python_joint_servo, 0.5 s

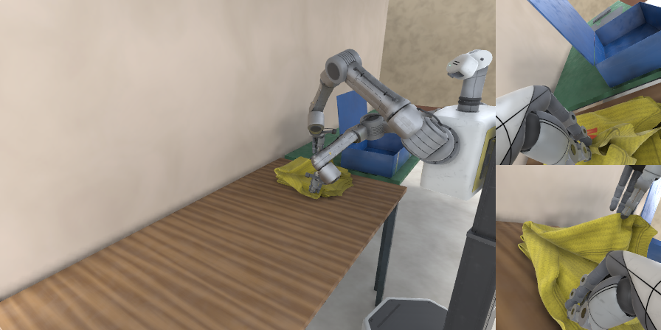R joints 86 -4 -92 66 -136 103 -35, 596 137 39, 37 -3 -93, 58 -77 25, 0, tips 18 49 133, 26 58 136, 6 50 133, -12 55 131. L joints 125 27 -143 87 -128 -15 -95, 669 7 190, 7 -10 -99, -56 82 -12, 0, tips 17 -42 135, 25 -55 136, 6 -53 135, -11 -52 131. Torso joints 716. Base. Camera -309 1283 741, 72 -59 -36, -64 -77 -2
right.servo_j([1.507, -0.063, -1.609, 1.144, -2.368, 1.796, -0.604])
right.gripper.move(0.000)
right.move_thumb(0.018, 0.049, 0.133)
right.move_index(0.026, 0.058, 0.136)
right.move_middle(0.006, 0.050, 0.133)
right.move_ring(-0.012, 0.055, 0.131)
left.servo_j([2.183, 0.477, -2.494, 1.515, -2.225, -0.267, -1.665])
left.gripper.move(0.000)
left.move_thumb(0.017, -0.042, 0.135)
left.move_index(0.025, -0.055, 0.136)
left.move_middle(0.006, -0.053, 0.135)
left.move_ring(-0.011, -0.052, 0.131)
torso.move(0.716)
base.move(0.000, 0.000, 0.000)

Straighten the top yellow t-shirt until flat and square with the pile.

right.servo_j([1.497, -0.085, -1.553, 1.039, -2.303, 1.798, -0.669])
right.gripper.move(0.032)
right.move_thumb(0.015, 0.027, 0.134)
right.move_index(0.025, 0.075, 0.137)
right.move_middle(0.006, 0.076, 0.137)
right.move_ring(-0.012, 0.069, 0.132)
left.move_thumb(0.022, -0.081, 0.116)
left.move_index(0.019, -0.032, 0.125)
left.move_middle(0.005, -0.043, 0.130)
